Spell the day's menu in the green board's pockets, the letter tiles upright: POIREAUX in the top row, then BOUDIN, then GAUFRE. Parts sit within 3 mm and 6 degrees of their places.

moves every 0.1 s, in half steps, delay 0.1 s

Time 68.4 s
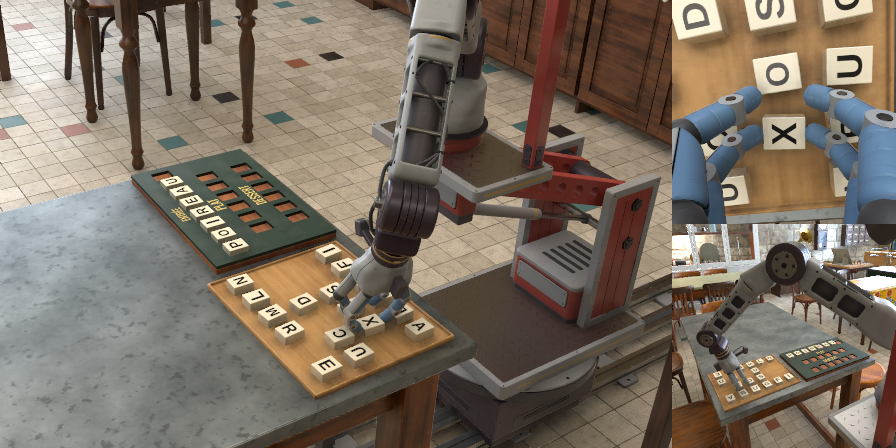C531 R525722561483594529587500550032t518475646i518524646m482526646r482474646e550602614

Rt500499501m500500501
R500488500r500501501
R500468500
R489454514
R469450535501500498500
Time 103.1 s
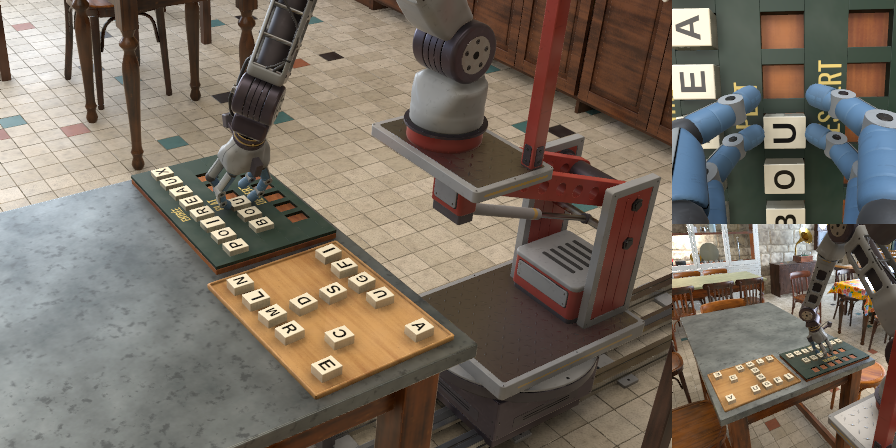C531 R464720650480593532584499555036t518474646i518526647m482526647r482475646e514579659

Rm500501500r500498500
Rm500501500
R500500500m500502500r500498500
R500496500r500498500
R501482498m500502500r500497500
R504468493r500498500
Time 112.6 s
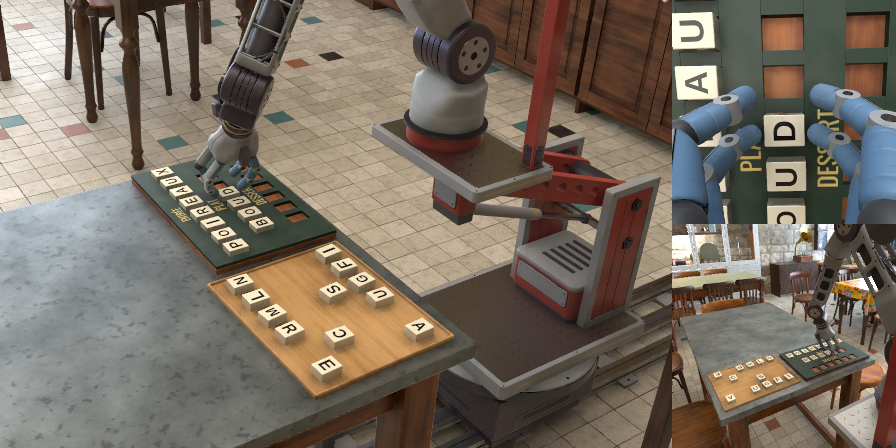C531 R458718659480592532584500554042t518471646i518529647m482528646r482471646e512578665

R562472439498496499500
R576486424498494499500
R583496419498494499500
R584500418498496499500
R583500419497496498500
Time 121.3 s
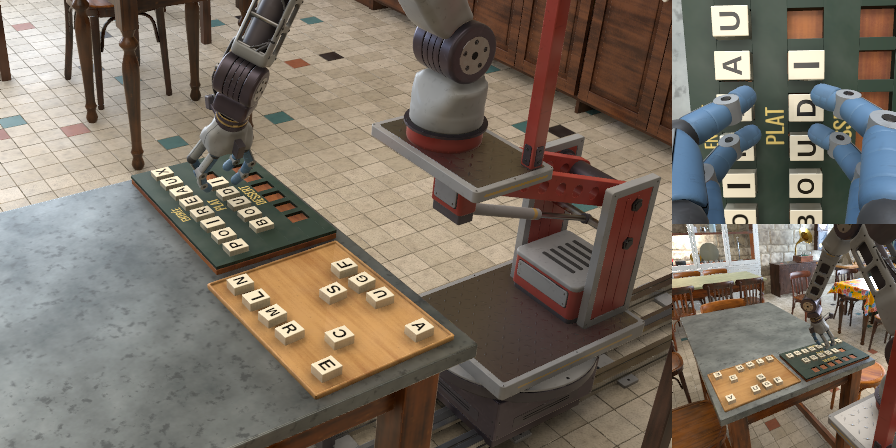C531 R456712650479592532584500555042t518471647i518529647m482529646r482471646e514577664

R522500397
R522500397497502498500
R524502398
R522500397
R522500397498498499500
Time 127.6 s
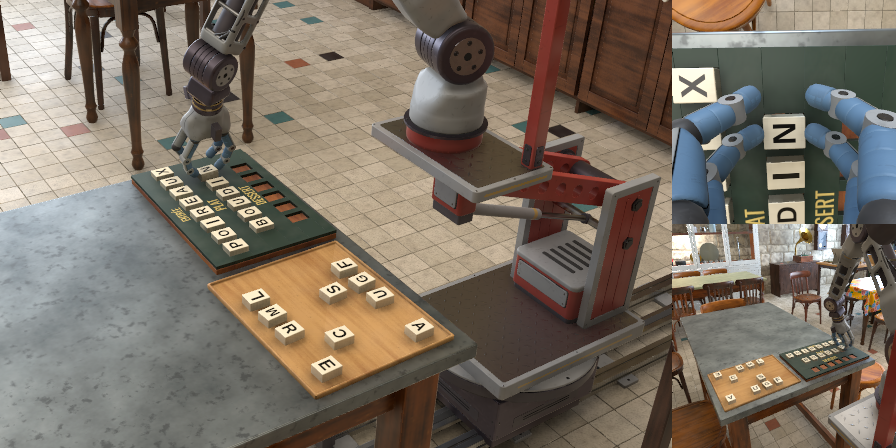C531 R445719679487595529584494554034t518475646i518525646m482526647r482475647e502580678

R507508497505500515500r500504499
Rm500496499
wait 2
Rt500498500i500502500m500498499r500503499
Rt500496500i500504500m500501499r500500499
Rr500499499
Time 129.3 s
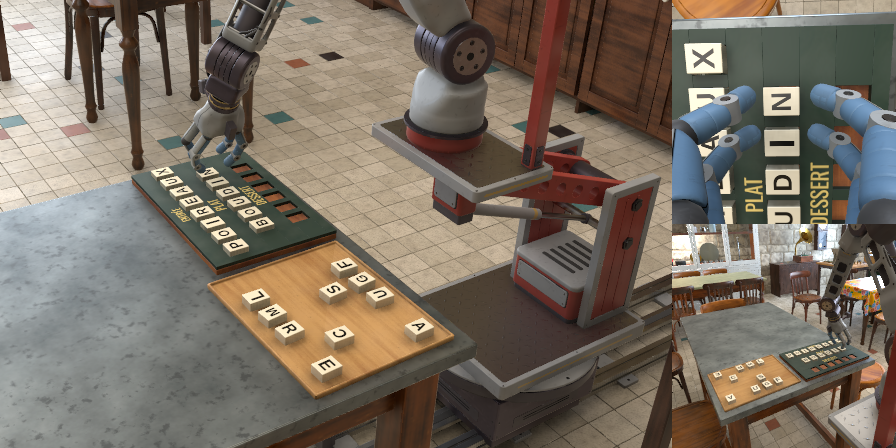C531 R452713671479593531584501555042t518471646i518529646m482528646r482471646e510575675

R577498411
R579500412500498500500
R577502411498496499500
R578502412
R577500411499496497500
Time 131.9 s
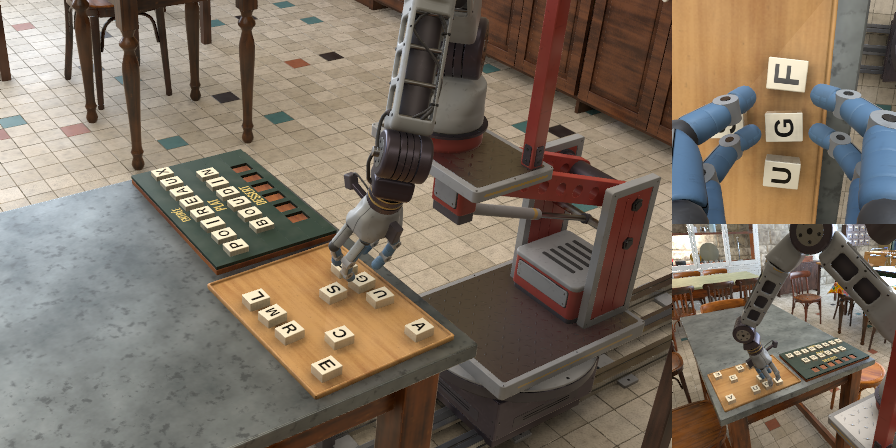C531 R522718591478594527577500563042t518471646i518529646m482529647r482471647e550583630

R500526500
R500516500
hold
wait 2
Rt500503500i500497500m500496500r500503500
Rt500502500m500496499r500505499
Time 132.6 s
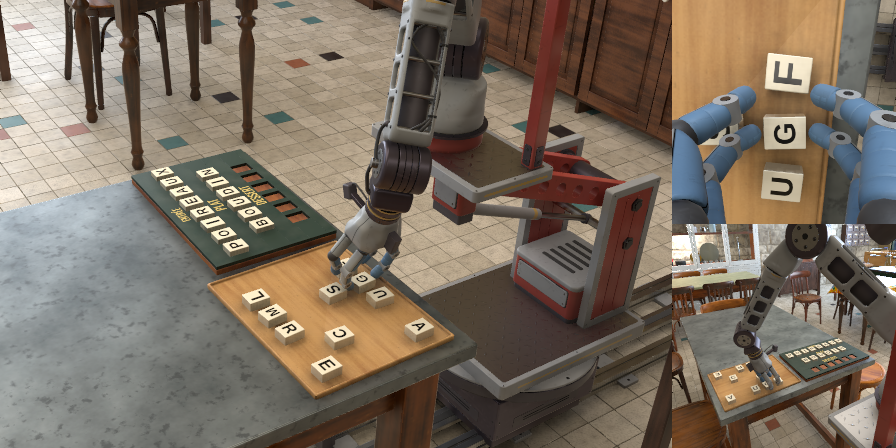C531 R522722591478594527577500563042t518471646i518529646m482529647r482471647e549586628

Rt500506499i500491498m500490498r500510498
Rt500502500i500498500m500498500r500501500
Rt500502499i500497499m500495499r500504499
Rt500499501i500502501m500499500r500499500
R500488500i500502501r500501500
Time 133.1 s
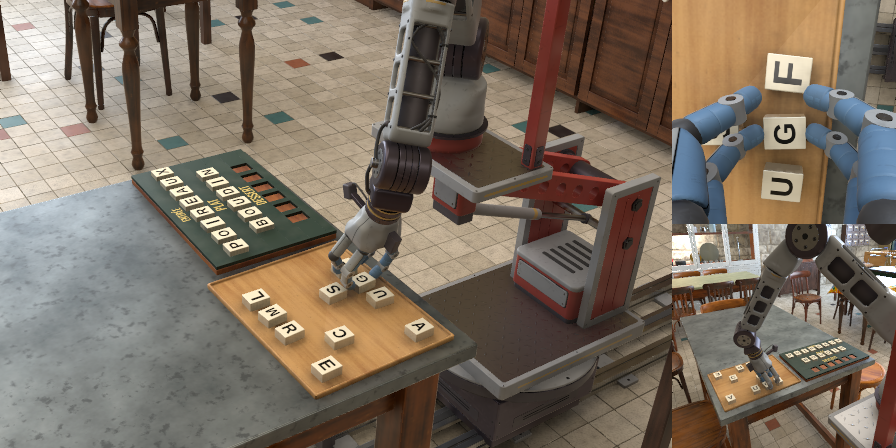C531 R522722591478594527577500563032t518475646i518523646m482526647r482475647e549586628

R500468500
R492454516r500501500
R477452542499502497500
R461464565500504496500r500502500
R454478577500506496500m500498500
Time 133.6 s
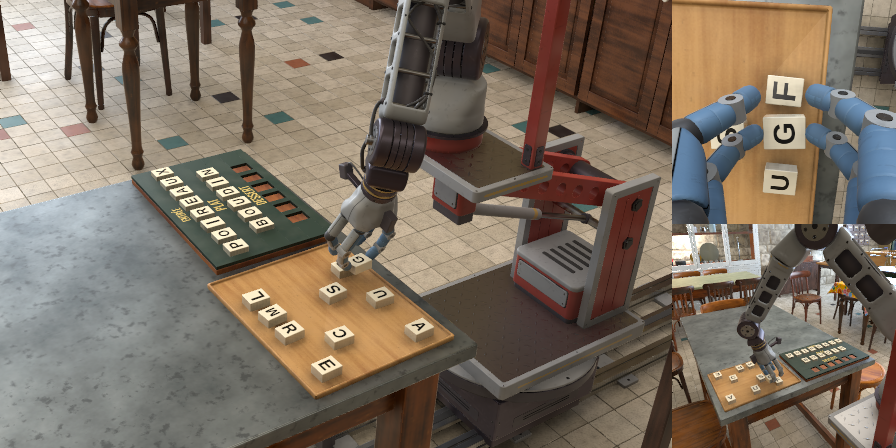C531 R519713596479594526578499563035t518474647i518525647m482526647r482474647e549581634

R452494583499506497500
R451498585499506497500r500502499
R451500585
R451500585502504497500
R451500585502504497500r500502499
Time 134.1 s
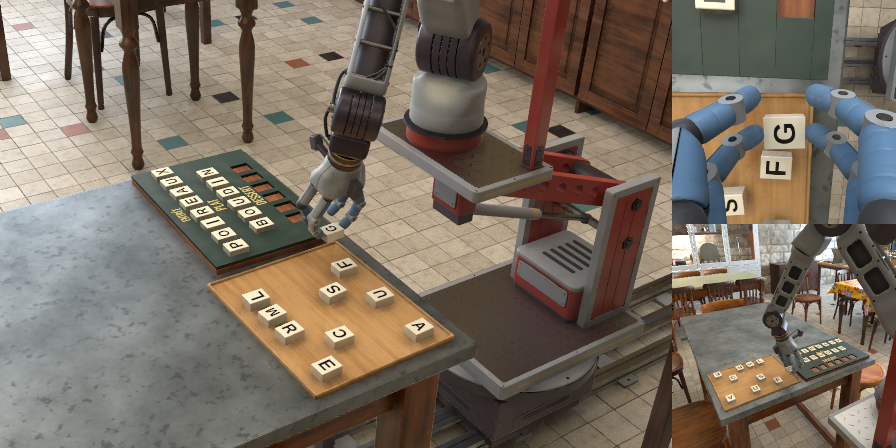C531 R507712617483595527580497559035t518474647i518525647m482526647r482474647e542574646

R450502584502506497500m500497499
R452504583499506497500r500503499
R453510582
R462518568501504498500r500503500
R473526545501504498500
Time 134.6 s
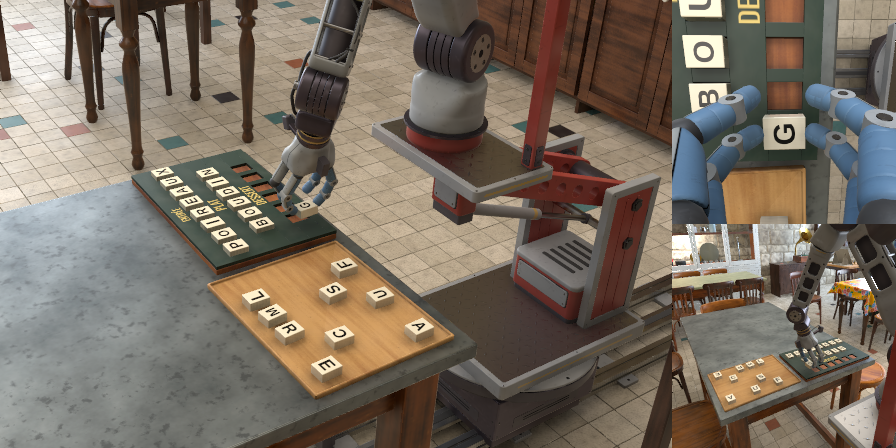C531 R495713638487595527583495556035t518474647i518525647m482526647r482474646e533571656

R488524521
R496512507
R499502502500500500500
R500500500
hold
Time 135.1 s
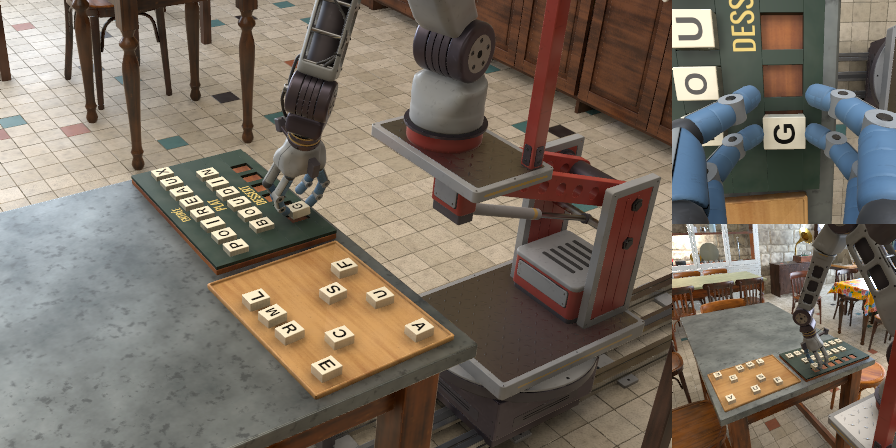C531 R492717642489595528584494554035t518474647i518525647m482526647r482474647e528573657

Rm500497499r500504499
hold
R500502500
R502504501
R500508500503500499500
R497508501
R498510499503500507500m500496500
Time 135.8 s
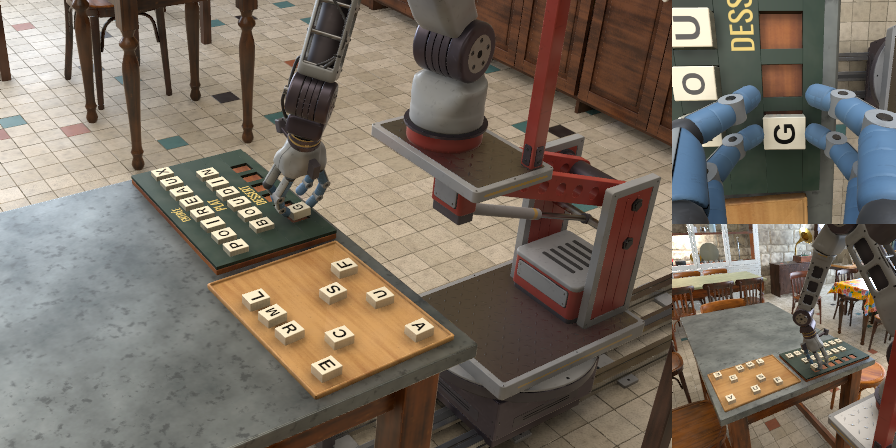C531 R493718642489595528584494554035t518474647i518525647m482526646r482474647e528573656

R504510500504500516500
R508510498506500517500
Rm500496499
R501502498501500503500
hold
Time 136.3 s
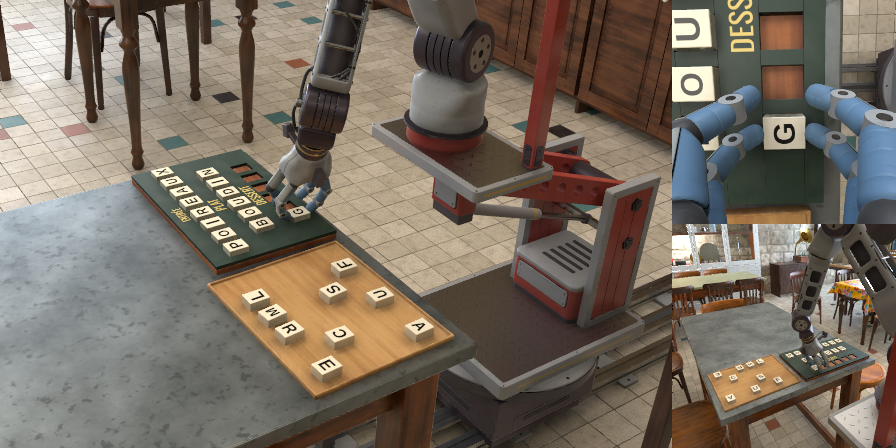C531 R493720642481593532584499554035t518474647i518525647m482525647r482475647e529575652

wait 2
Rr500504499
hold
Rt500499500i500502500m500498499r500503499
Rt500497500i500504500m500501500r500500499
Rr500499500
Rm500502500
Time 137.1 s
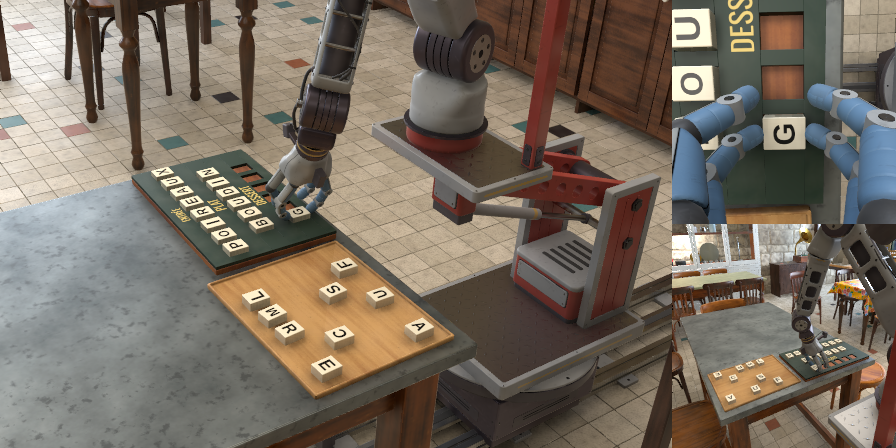C531 R493720642480593531584499554039t518473647i518527647m482526646r482474646e529575652

Rr500499500
Rm500503500
Rm500503500r500498500
Rm500503500
R500498500r500498501
R501484498m500502501r500498501
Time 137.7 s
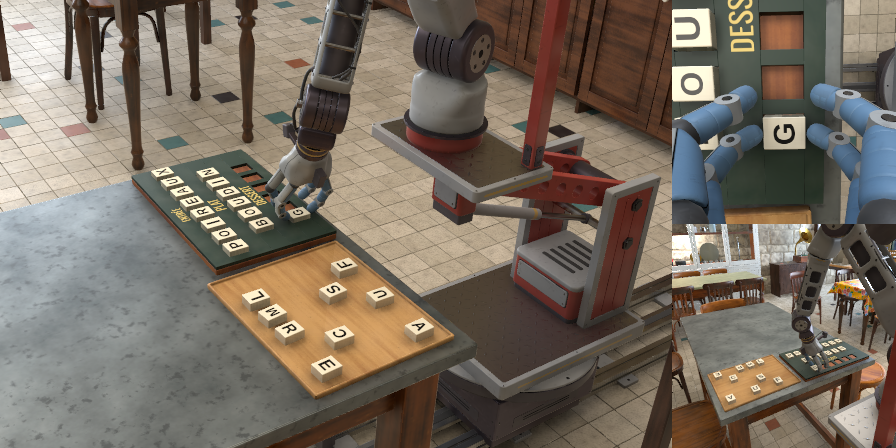C531 R493720642480593531584499554041t518472647i518529647m482528646r482473646e529575652

R504468493
R519460469m500500501
R536466440500498500500m500499500
R549478418
R555490412498498499500
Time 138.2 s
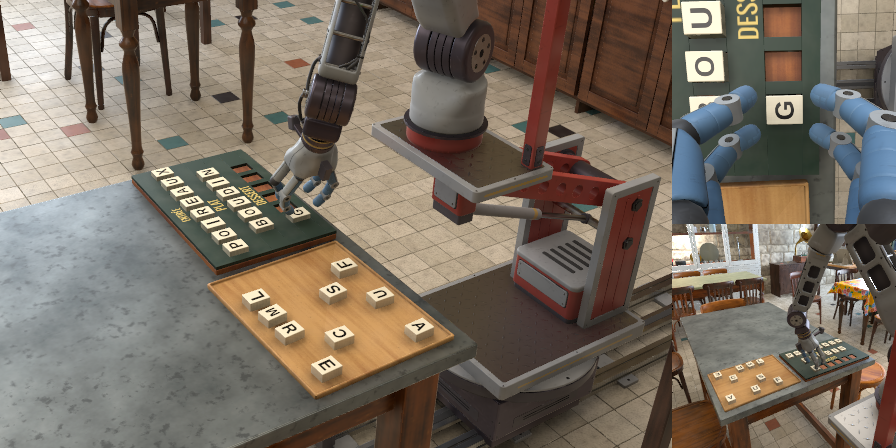C531 R496713636480593531584500555041t518472647i518529647m482530647r482471647e535571654

R557500408498498499500
R557500408
R558502407498498499500
R557500408
R557500408
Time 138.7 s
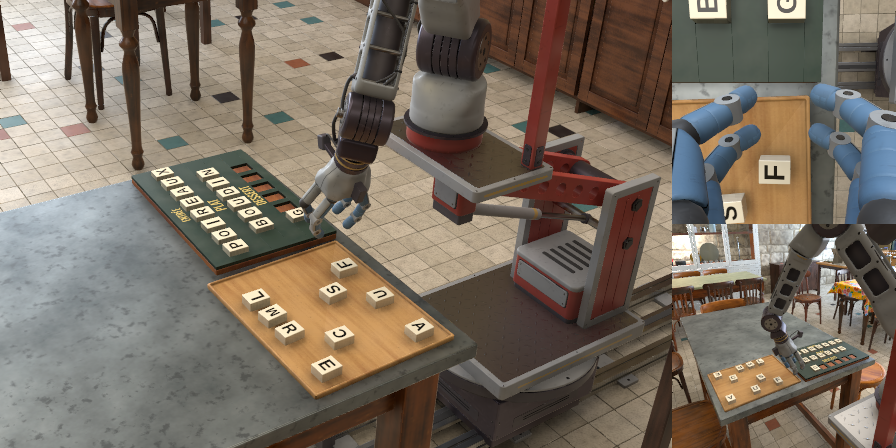C531 R511712613479593530583500556041t518472647i518529647m482529647r482471647e544575643

R556500407498498499500
R557500408
R557500408
R557500408498498499500
R556500407
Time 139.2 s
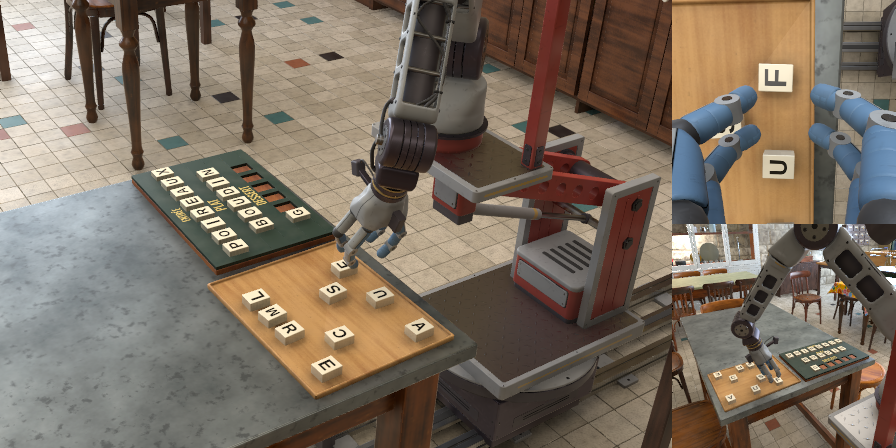C531 R525712590479593529582500557041t518472647i518529647m482529647r482471647e552582632

R556500407
R557502408498498499500
R554508414
R548516424498498499500
R533524445
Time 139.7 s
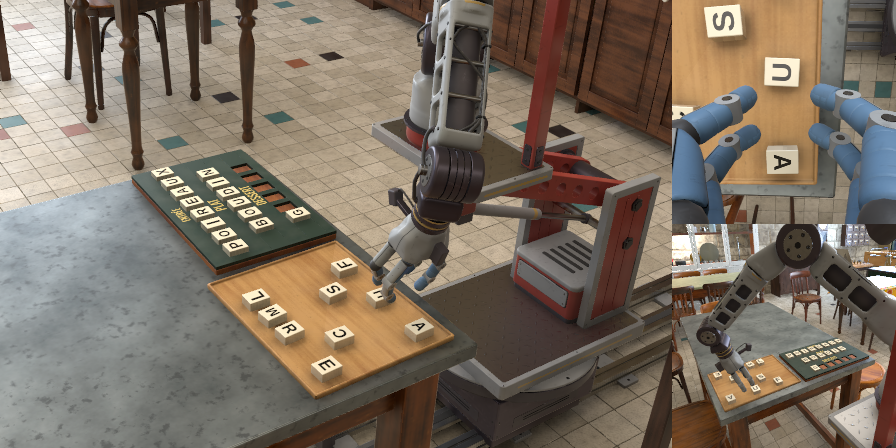C531 R539712567479594528581500559041t518472647i518529647m482529647r482471647e560592621

R519526469
R507520488
hold
hold
hold
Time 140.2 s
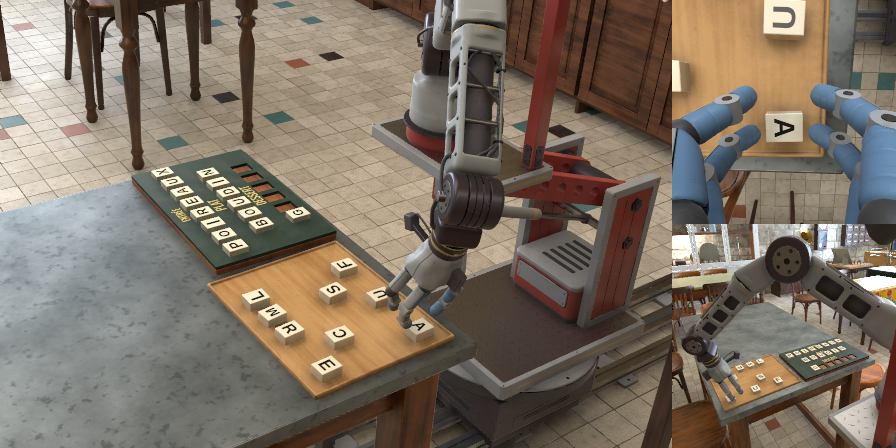C531 R544717559479594528581500559041t518472647i518529647m482529647r482471647e562599615

R500508500
R500518500
R500526500
R500526500
hold
R501506498
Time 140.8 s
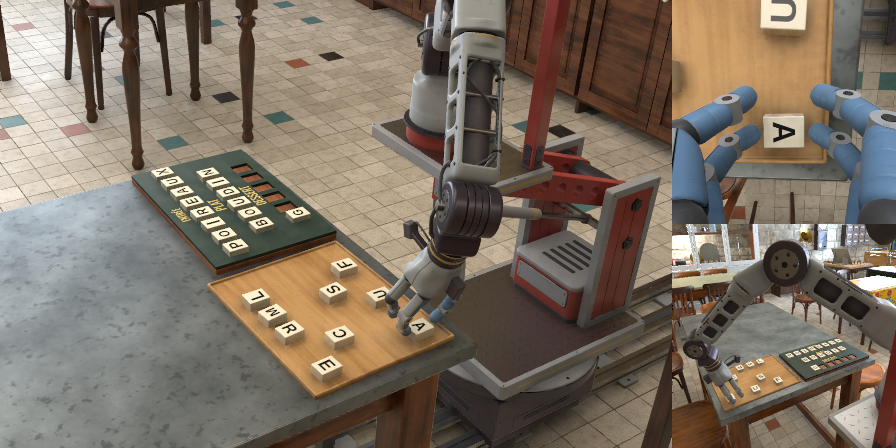C531 R544722559479594528581500559041t518472647i518529647m482529647r482471647e562601614

hold
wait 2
Rt500503500i500496500m500496500r500504500
Rt500504499i500495499m500495499r500506499
Rt500502500i500499500m500499500r500502500
Rt500502500i500498500m500498500r500502500
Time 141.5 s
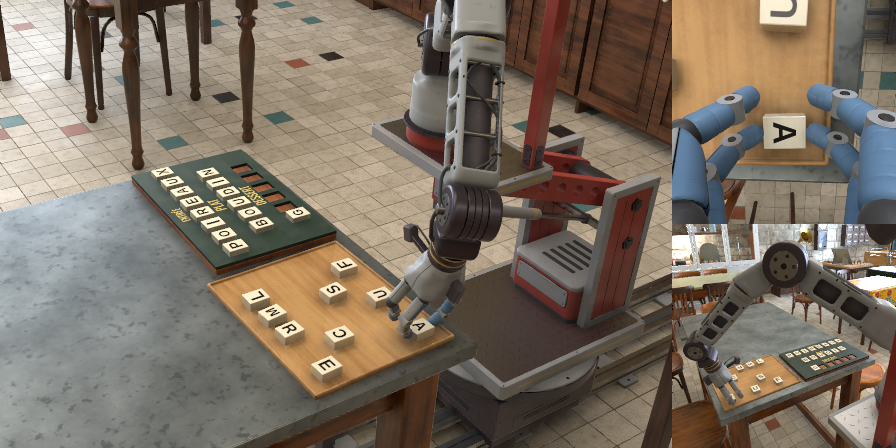C531 R544722559479594528581500559035t518474646i518526646m482526647r482474647e562601613

Rt500500501i500500501r500501500
Rt500501500i500499500m500498500
Rt500499500
hold
Rm500498500
R500496500
R500480500500502500500t500501500
R498462503500506500500m500498499r500502499
R494454510498520499500
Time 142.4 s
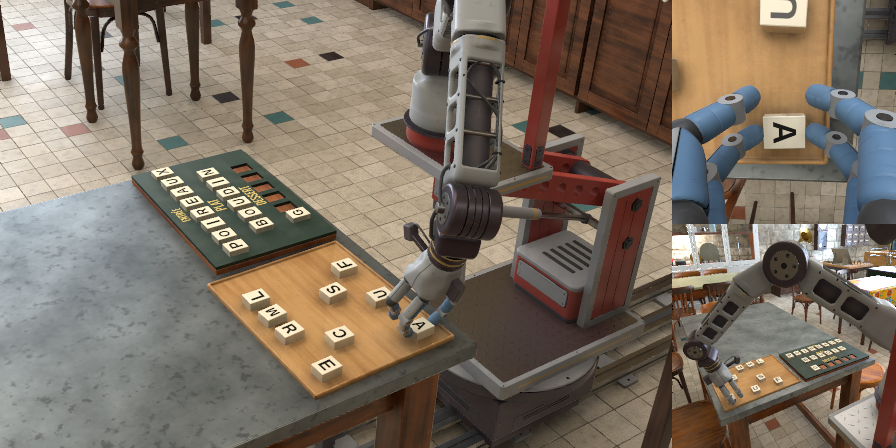C531 R544721559480594528581500559035t518474647i518525647m482526647r482474647e562601614

R488460523499534497500m500497499
R482472534499540497500
R478482540501542498500
R478490545501542498500r500503500
R476494544500542500500
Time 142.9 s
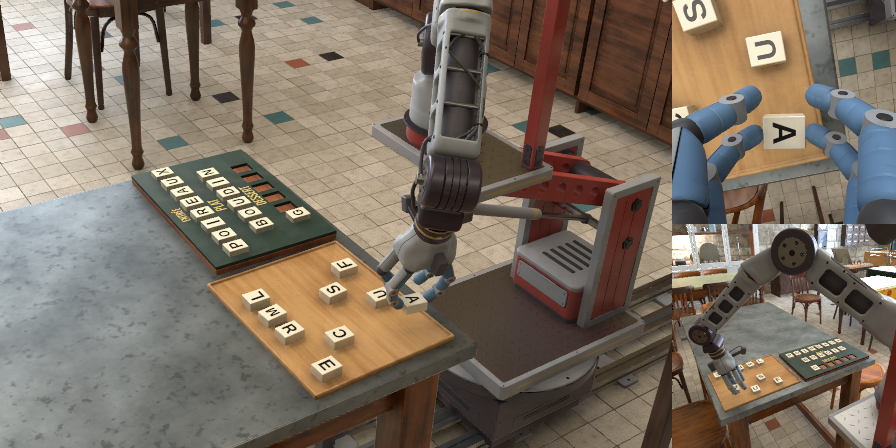C531 R542712565489594531594500535034t518475647i518525647m482526647r482474646e558594619

R478498545500542500500
R476500544501542498500
R476500544499542497500
R474500543498542499500
R476498544498542499500r500503499
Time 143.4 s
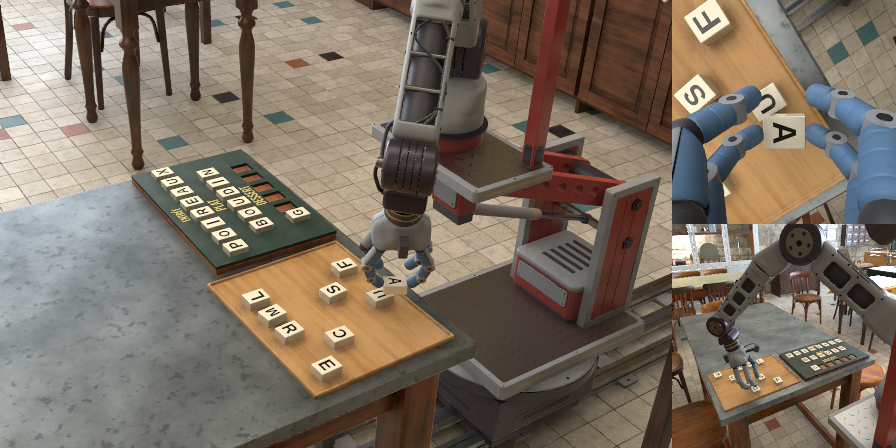C531 R536712576502594533600499499034t518475647i518525647m482526647r482474647e551589625

R476500544500542500500
R476500544500542500500
R476500544500542500500m500497500r500503499
R477500542498542499500
R477500542498540499500m500496499
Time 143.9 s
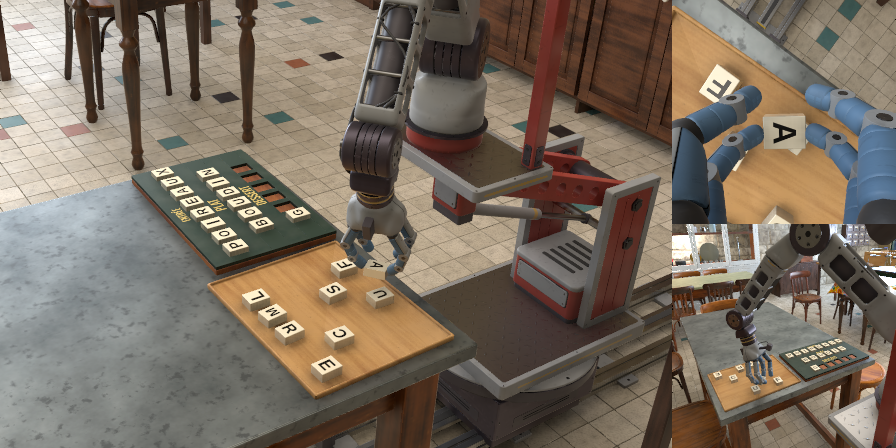C531 R530712587513595530593499463034t518475647i518525647m482526647r482474647e544584631

R475502541498540499500m500496499
R474500543500542500500
R475498541500542500500
R475500541498542499500r500504500
R475500541498542499500m500496499
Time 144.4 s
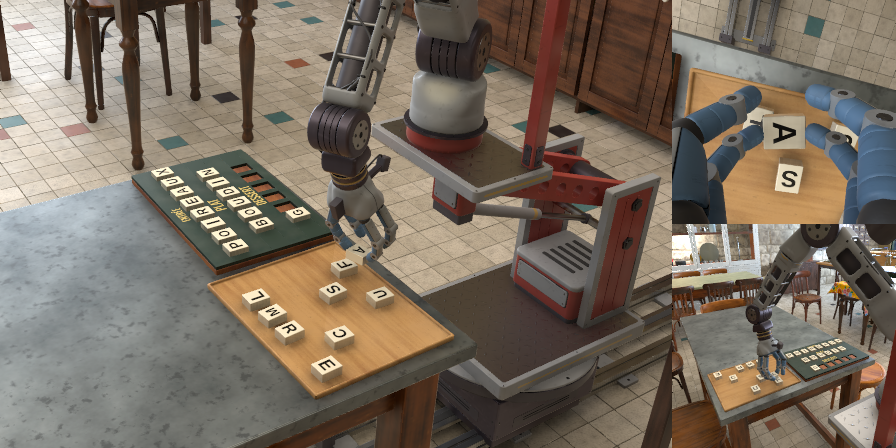C531 R524712598523595522573498432034t518475647i518525647m482526647r482474646e537580639

R475500541500542500500
R475500541500540500500r500504499
R474500540498540499500
R474500540498542499500
R474500540500542500500
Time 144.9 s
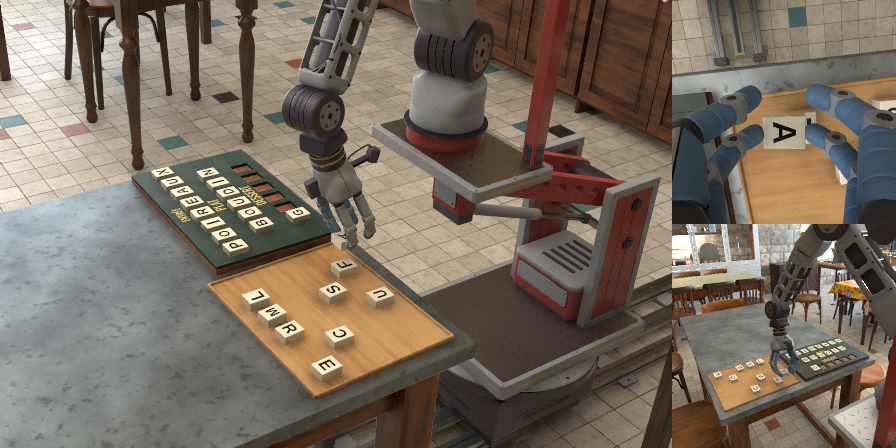C531 R518712608530595511544496410034t518475647i518525647m482525647r482475647e532576648

R474500540499542502500
R474500540499542502500
R474500540499542502500
R474500540500542500500
R474500540500540500500r500504498
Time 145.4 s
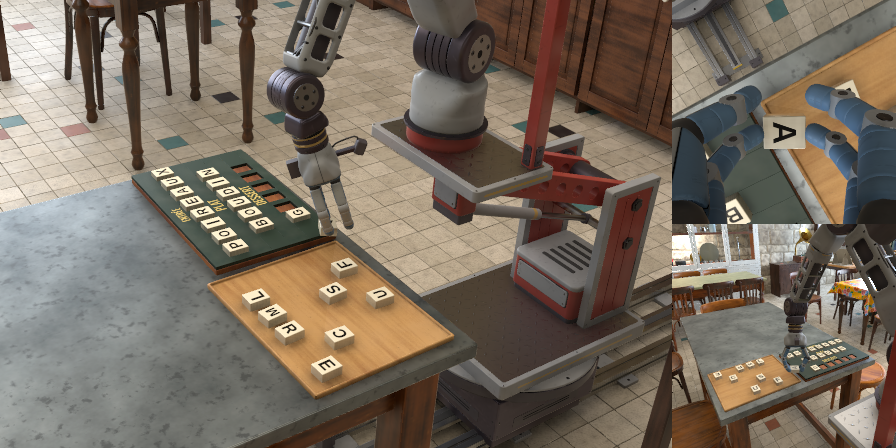C531 R512712617531595498509496400034t518475647i518525647m482525647r482475647e527573657

R472500539500540500500
R472500539499542502500
R472500539499542502500
R474500540499542502500
R472500539500542500500
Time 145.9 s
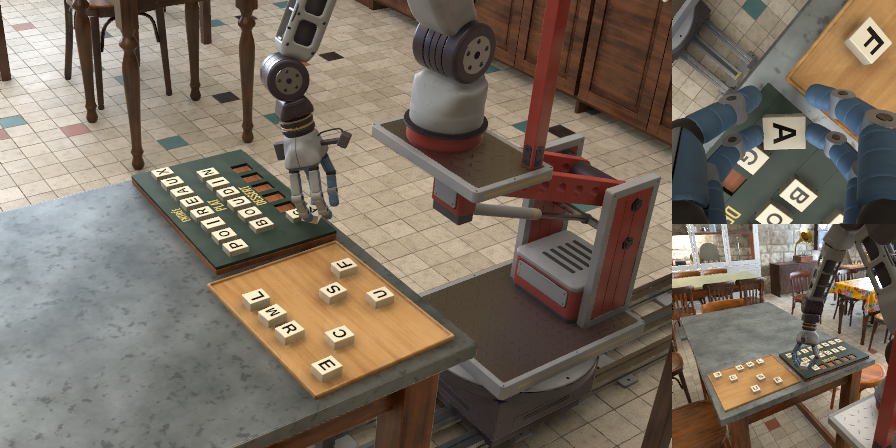C531 R505712627528595487472495404034t518475647i518525647m482525647r482475646e524570666

R469500540500542500500
R471500541500542500500r500504500
R471502541501542503500
R472504539501542503500
R470508538499540502500m500495498
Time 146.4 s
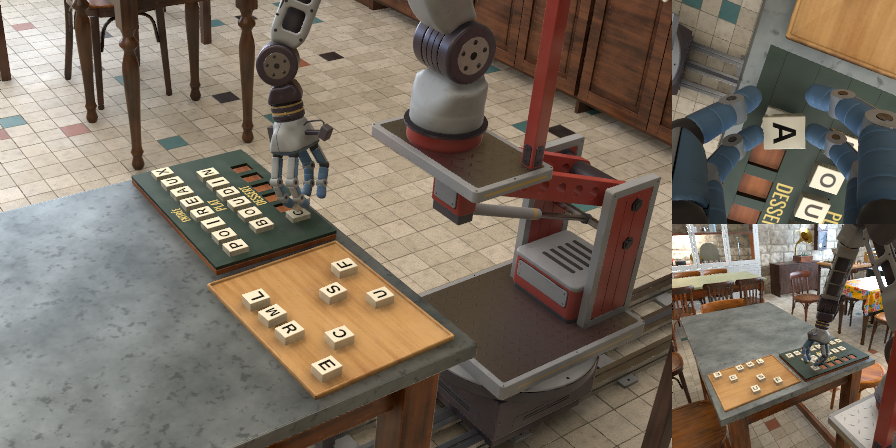C531 R497712637521595478440495421034t518475647i518525647m482525647r482474647e522569674

R470512538500540500500
R477520531502536501500r500505499
R485524521502528501500m500496499
R493518512500516500500
R497508505
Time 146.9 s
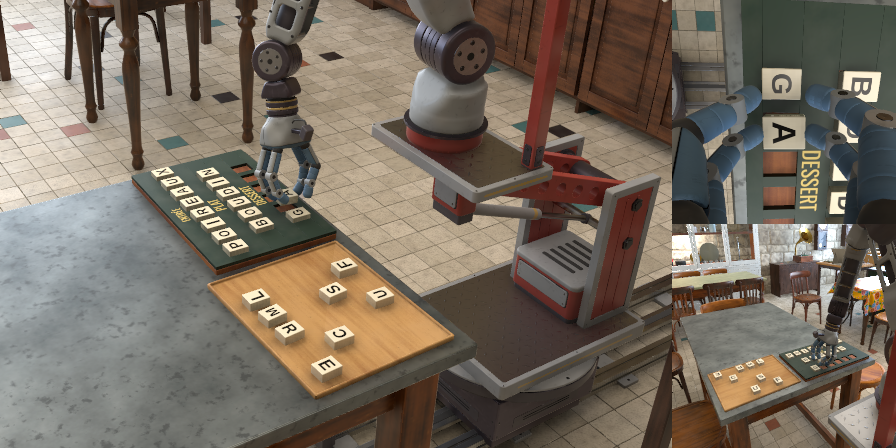C531 R491716645512595473418494444034t518475647i518525647m482525646r482474647e518569678

hold
hold
Rm500496500
hold
hold
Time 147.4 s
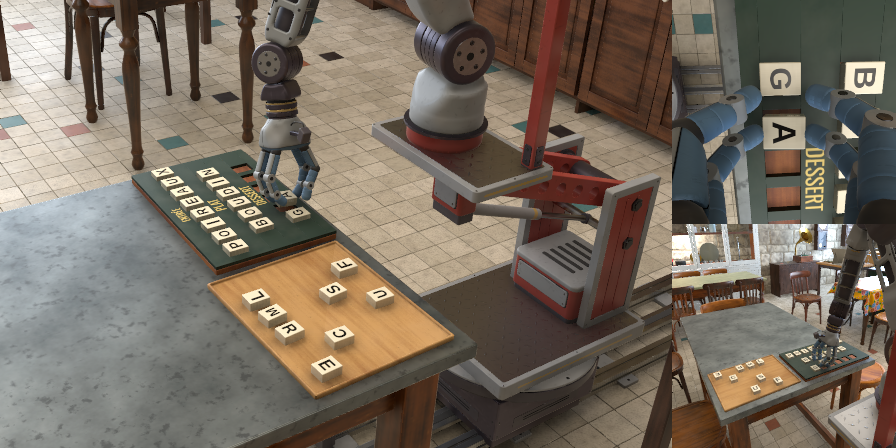C531 R490717645512595472416494446034t518475647i518525647m482525646r482474647e517570679

R499500497
hold
hold
Rr500505498
hold
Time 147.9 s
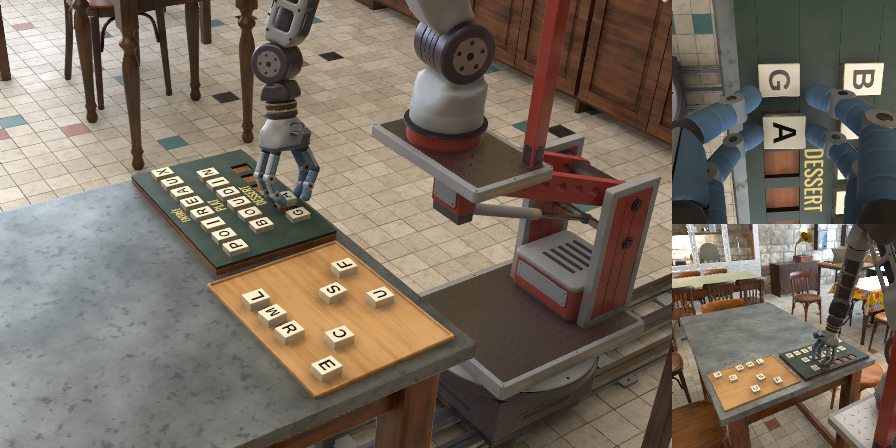C531 R490717645512595472416494446034t518475647i518525647m482525647r482475647e517570678

R502502501
R503506502499500502500r500505499
R503508502
R504508500
R503510499499500495500m500495498
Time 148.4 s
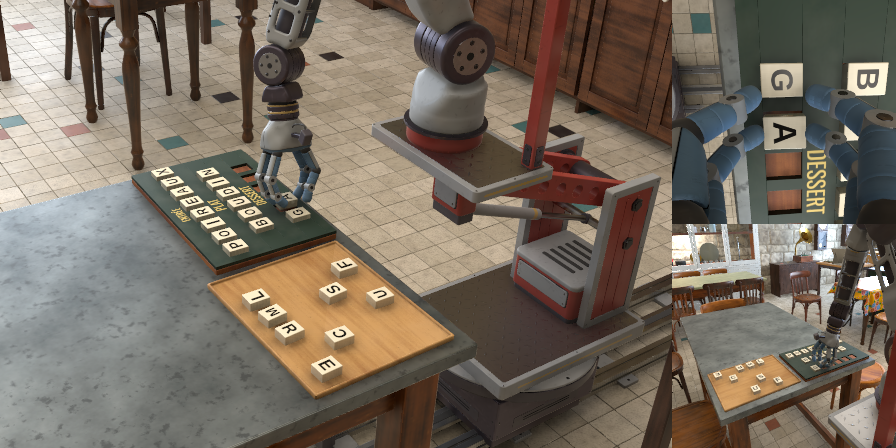C531 R491718645511595472416493446034t518475647i518525647m482526647r482475646e517570678

R497512501495500485500
R492510502494500483500
R495504501496500488500
Rm500495499
hold
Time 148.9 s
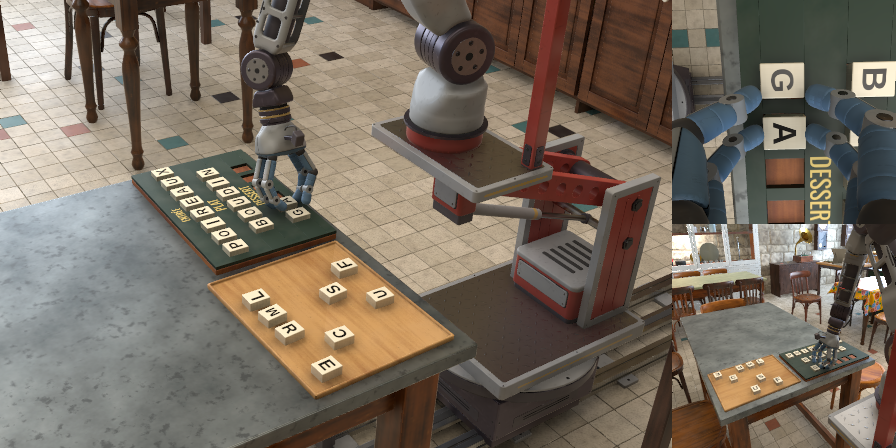C531 R490720645520593469416500446034t518475647i518525647m482525646r482475646e511574679

hold
Rt500496500i500504500m500498499r500501500
Rm500500499r500499500
hold
Rm500501500r500499500
Rr500498500
